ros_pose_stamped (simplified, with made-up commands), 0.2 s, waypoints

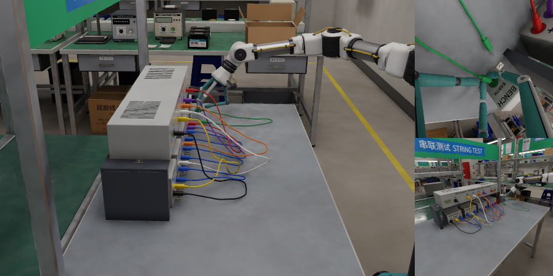R 792 -602 817, 56 9 -82, 81 14 57, 12, tips 0 -16 168, 13 5 199, -7 2 196. Base. Camera 683 1183 1460, 4 -92 -40, -100 -4 0
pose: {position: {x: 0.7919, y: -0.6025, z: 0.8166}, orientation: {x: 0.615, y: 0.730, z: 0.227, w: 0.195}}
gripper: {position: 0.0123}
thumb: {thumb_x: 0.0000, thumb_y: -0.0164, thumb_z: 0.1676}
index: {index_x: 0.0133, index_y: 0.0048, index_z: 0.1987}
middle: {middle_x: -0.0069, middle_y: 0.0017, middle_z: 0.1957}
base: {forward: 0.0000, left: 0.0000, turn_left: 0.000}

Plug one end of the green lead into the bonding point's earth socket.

pose: {position: {x: 0.7960, y: -0.6025, z: 0.8165}, orientation: {x: 0.615, y: 0.730, z: 0.227, w: 0.195}}
gripper: {position: 0.0000}
thumb: {thumb_x: 0.0000, thumb_y: -0.0162, thumb_z: 0.1678}
index: {index_x: 0.0029, index_y: 0.0023, index_z: 0.1957}
middle: {middle_x: 0.0011, middle_y: 0.0018, middle_z: 0.1933}
base: {forward: 0.0000, left: -0.0002, turn_left: 0.000}
